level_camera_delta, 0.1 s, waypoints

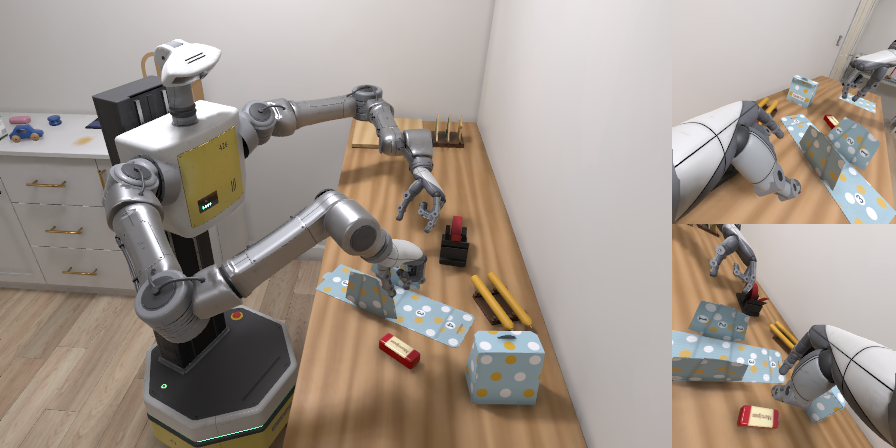R 122 666 770, 6 100 4, 88 -7 47, 9, tips 15 32 134, 17 67 135, 7 47 80, -11 43 71. L 191 697 1062, -48 71 -52, -74 0 68, 48, tips 12 -7 134, 16 -95 135, 7 -47 80, -11 -44 72. Base. Camera 1643, -1 55 83, 100 1 0

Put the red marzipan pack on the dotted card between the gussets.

R500503498500500500501t500500499i500502500m500501500r500500500 L500500500500501499499t500499500i500501500m500500500r500500500 B500501500
